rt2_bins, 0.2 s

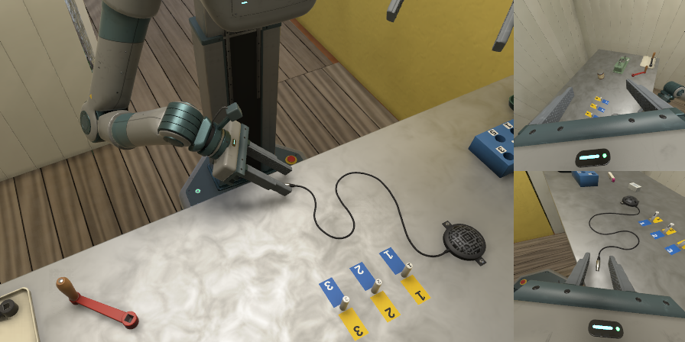R 413 -94 28, 35 71 -61, 90 -44 0, 45. L 548 53 448, 52 -69 -51, -80 -60 -1, 128. Camera 911 -367 767, -57 24 -78, 39 92 -1

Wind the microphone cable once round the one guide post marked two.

0 128 128 124 128 128 128 164 128 128 128 128 128 128 0
